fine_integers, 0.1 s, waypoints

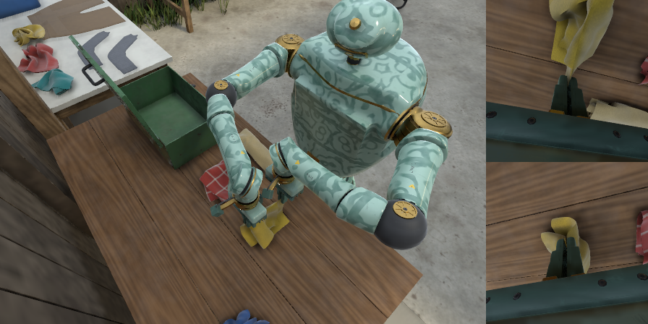R 528 67 108, 1 7 -100, 0 -100 -7, 3. L 394 75 107, -1 7 -100, 1 -100 -7, 2. Base. Camera 737 328 863, -36 -47 -81, -78 62 -2
52775,6748,10757,-30744,25,-159,313,39413,7477,10684,-30668,-98,108,242,0,0,0

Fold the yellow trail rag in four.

52699,4808,9647,-30699,17,-95,0,39381,5578,9555,-30643,-100,90,0,16,-38,-1
